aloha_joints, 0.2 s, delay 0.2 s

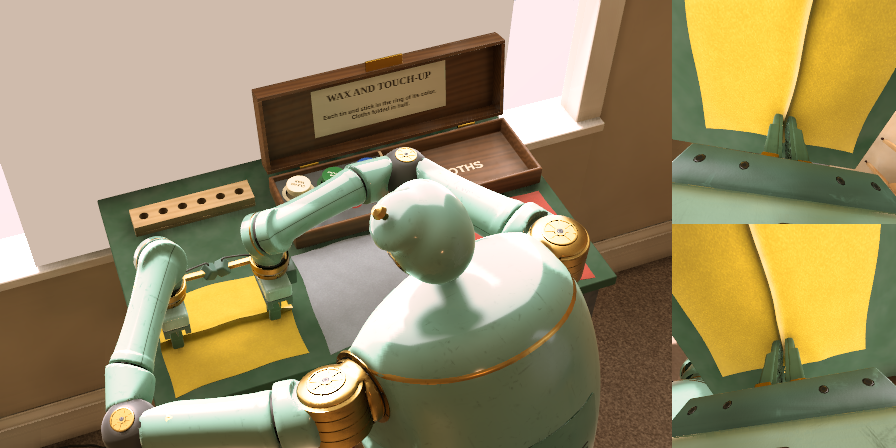R joints 112 -7 -88 82 127 -111 55, 482 114 814, 0 1 -100, 94 -33 0, 6. L joints 91 54 -62 107 132 -133 -12, 543 288 813, 0 0 -100, -94 34 0, 6. Torso joints 129. Base. Camera -532 764 2272, 55 -43 -72, -63 -77 -2
[1.592, 0.950, -1.082, 1.872, 2.303, -2.318, -0.204, 0.05, 1.947, -0.121, -1.540, 1.438, 2.222, -1.946, 0.960, 0.05, 0.129, 0.000, 0.000, 0.000]

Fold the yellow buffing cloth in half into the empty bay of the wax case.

[1.586, 0.952, -1.080, 1.875, 2.294, -2.314, -0.207, 0.01, 1.942, -0.122, -1.541, 1.435, 2.216, -1.944, 0.957, 0.00, 0.129, 0.000, 0.000, 0.001]
